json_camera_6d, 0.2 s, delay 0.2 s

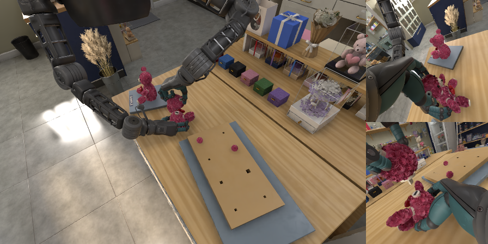R -23 -3 898, 43 -22 88, 88 31 -35, 75, tips 18 1 124, 25 89 126, 6 92 125, -10 43 55. L -30 -92 788, 8 63 77, 92 25 -30, 63, tips 15 -9 125, 24 -87 125, 6 -87 125, -10 -43 56. Base. Camera 729, -9 -62 -78
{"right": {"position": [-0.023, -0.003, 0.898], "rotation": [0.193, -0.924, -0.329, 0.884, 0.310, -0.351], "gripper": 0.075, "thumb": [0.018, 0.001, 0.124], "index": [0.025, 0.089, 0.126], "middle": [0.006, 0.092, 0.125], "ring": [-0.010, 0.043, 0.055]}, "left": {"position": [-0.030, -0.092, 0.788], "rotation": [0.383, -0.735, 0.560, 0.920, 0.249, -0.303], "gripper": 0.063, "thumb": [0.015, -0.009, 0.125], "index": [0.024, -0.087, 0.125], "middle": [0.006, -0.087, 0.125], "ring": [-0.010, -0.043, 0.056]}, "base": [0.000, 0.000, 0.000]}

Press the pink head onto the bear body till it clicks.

{"right": {"position": [-0.024, -0.003, 0.899], "rotation": [0.199, -0.922, -0.331, 0.884, 0.315, -0.345], "gripper": 0.060, "thumb": [0.022, 0.058, 0.110], "index": [0.022, 0.060, 0.122], "middle": [0.006, 0.065, 0.120], "ring": [-0.010, 0.043, 0.056]}, "left": {"position": [-0.034, -0.087, 0.801], "rotation": [0.457, -0.713, 0.532, 0.886, 0.306, -0.349], "gripper": 0.048, "thumb": [0.020, -0.062, 0.107], "index": [0.021, -0.057, 0.121], "middle": [0.005, -0.060, 0.118], "ring": [-0.010, -0.043, 0.055]}, "base": [0.000, 0.000, 0.000]}
